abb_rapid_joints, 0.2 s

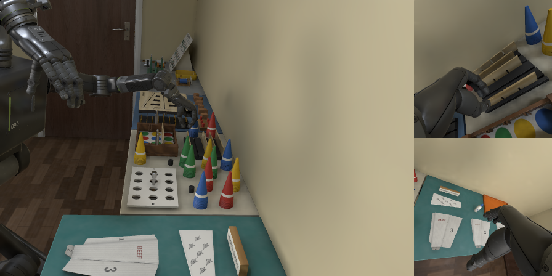R joints 144 63 -83 104 -85 108 -131, 400 -320 435, 0 0 -100, 99 -15 0, 96, tips 15 -12 123, 21 106 124, 4 106 125, -13 107 122, -28 104 102. L joints 30 70 -10 98 52 -70 30, 515 517 96, 6 3 -100, -95 -32 -7, 12, tips 15 -33 124, 24 -60 125, 6 -60 125, -10 -40 66, -22 -39 60. Torso joints 212. Base. Camera 819 -1019 680, -12 92 -38, 98 17 10
T_ROB_R: MoveAbsJ [143.7,62.6,-82.6,104.1,-85.3,107.9,-131.2], vmax, fine, tool0;
T_ROB_R: g_MoveTo 96.0;
T_ROB_R: Set_thumb [15.0,-12.0,123.1];
T_ROB_R: Set_index [21.1,105.6,124.2];
T_ROB_R: Set_middle [4.0,106.3,125.3];
T_ROB_R: Set_ring [-12.5,106.7,121.6];
T_ROB_R: Set_little [-28.1,104.4,102.2];
T_ROB_L: MoveAbsJ [30.0,69.9,-10.2,97.7,52.5,-70.3,30.5], vmax, fine, tool0;
T_ROB_L: g_MoveTo 12.0;
T_ROB_L: Set_thumb [15.1,-33.4,124.4];
T_ROB_L: Set_index [23.6,-60.3,125.1];
T_ROB_L: Set_middle [5.7,-60.4,125.1];
T_ROB_L: Set_ring [-9.7,-40.2,65.9];
T_ROB_L: Set_little [-21.5,-39.4,59.6];
Set_torso [212.4];
Set_base [0.0,0.0,0.0];

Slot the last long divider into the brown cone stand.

T_ROB_R: MoveAbsJ [143.7,62.5,-82.6,104.0,-85.3,107.9,-131.2], vmax, fine, tool0;
T_ROB_L: MoveAbsJ [43.5,61.1,-17.0,86.3,48.1,-72.1,23.0], vmax, fine, tool0;
T_ROB_L: g_MoveTo 11.8;
T_ROB_L: Set_thumb [15.2,-33.2,124.4];
T_ROB_L: Set_middle [5.7,-60.7,125.2];
T_ROB_L: Set_ring [-9.7,-40.3,66.0];
T_ROB_L: Set_little [-21.4,-38.9,59.7];
Set_base [0.1,0.0,0.0];
